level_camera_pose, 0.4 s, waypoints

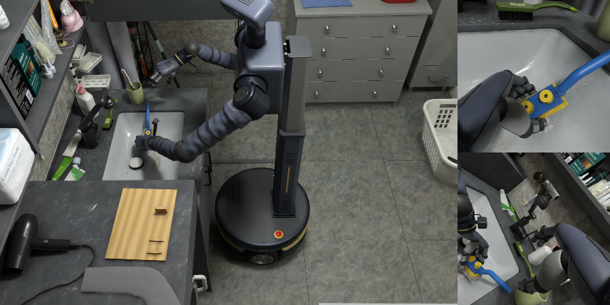R -363 1321 1519, -49 87 -8, -66 -43 -61, 72, tips 15 3 124, 24 90 125, 6 90 125, -10 40 66, -21 39 60. L -454 1596 1433, 10 74 67, 99 -4 -10, 40, tips 16 -18 124, 21 -74 125, 4 -72 124, -12 -72 121, -27 -70 109. Base. Camera 2323, -3 77 64, 100 3 0
R409830630451587492434457439072t500500500i500500500m500500500r500500500l500500500 L387899608510574567599496490040t500500500i500500500m500500500r500500500l500500500 B500500500

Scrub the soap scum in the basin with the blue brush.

R409826630451587492434457439072 L387899608509574567599496490026t499469492i499518496m500509497r500503499
